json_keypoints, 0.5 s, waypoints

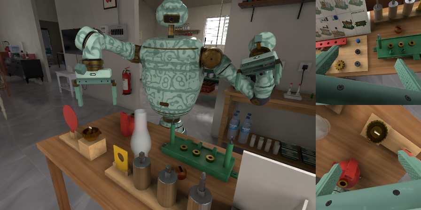R 601 -91 998, 0 1 -100, 55 -83 -1, 110. L 384 426 1084, 76 -5 -64, -36 -86 -36, 110. Base. Camera 1016 337 1196, -86 -38 -35, -41 91 2
{"right": {"points": [601.2, -91.7, 1117.6, 564.7, -36.4, 998.3, 636.6, -144.7, 996.9]}, "left": {"points": [292.1, 431.8, 1160.9, 360.4, 370.0, 1060.2, 407.1, 481.9, 1107.0]}, "base": [0.0, 0.0, 0.000]}

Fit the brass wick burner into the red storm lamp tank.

{"right": {"points": [640.1, -96.9, 1066.0, 615.6, -51.5, 946.7, 662.7, -139.7, 945.4]}, "left": {"points": [291.9, 431.3, 1160.8, 360.4, 369.8, 1060.1, 407.0, 481.6, 1107.4]}, "base": [0.2, 0.2, 0.001]}
